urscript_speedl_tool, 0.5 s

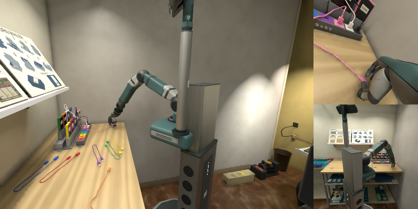R -390 492 1329, 5 100 -3, -81 5 59, 8, tips 18 30 106, 18 64 107, 6 43 73. Base. Camera 501, 1 20 98, 100 -3 0

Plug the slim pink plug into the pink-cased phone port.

speedl(in_tool([0.002, 0.006, 0.030, 0.00, 0.00, 0.00]), a=5)
rq_move(242)
set_thumb([0.000, 0.002, -0.002])
set_index([0.001, -0.003, -0.002])
set_middle([0.000, 0.000, -0.006])
set_base([0.000, 0.000, 0.000])
